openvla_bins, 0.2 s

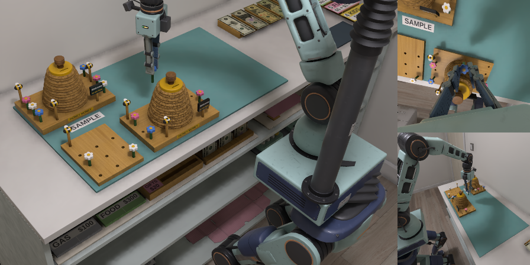R -139 -201 1482, -6 74 67, 30 -62 72, 22. Base. Camera 1021, 5 -74 -67

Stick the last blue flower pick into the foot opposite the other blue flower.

156 113 148 128 128 128 23 128 128 128
